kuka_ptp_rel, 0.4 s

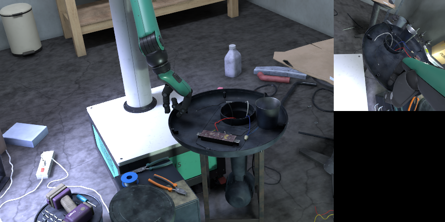R joints 12 -15 66 24 -39 -76, 298 2 479, -15 -25 -96, 68 68 -29, 11, tips 21 36 153, 23 80 155, 9 54 93. Camera 1606 -486 1303, -81 29 -51, 39 91 -11

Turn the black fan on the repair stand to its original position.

PTP_REL {A1 -0.20, A2 -0.02, A3 -0.27, A4 -0.09, A5 0.62, A6 0.03}
GRIP(8.0)
SET_thumb({thumb_x -0.1, thumb_y 3.2, thumb_z 0.0})
SET_index({index_x 0.7, index_y -4.3, index_z 0.0})
